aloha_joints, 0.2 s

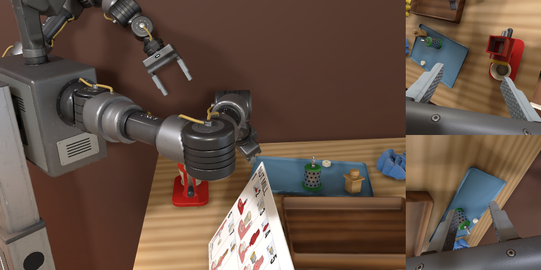R joints 83 91 -81 130 -52 -6 -38, 450 -424 214, 57 31 -76, 11 89 44, 46. L joints 133 1 -104 107 -37 14 74, 428 -146 386, 16 -52 -84, -63 60 -50, 84. Torso joints 761. Base. Camera -409 -1165 769, 62 67 -40, 72 -69 -4
[2.319, 0.013, -1.813, 1.861, -0.639, 0.246, 1.286, 0.77, 1.447, 1.594, -1.419, 2.271, -0.900, -0.101, -0.667, 0.41, 0.761, 0.000, 0.000, 0.000]

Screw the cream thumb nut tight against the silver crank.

[2.328, 0.015, -1.805, 1.853, -0.644, 0.261, 1.286, 0.77, 1.461, 1.558, -1.398, 2.260, -0.983, -0.124, -0.628, 0.41, 0.761, 0.000, 0.000, 0.000]
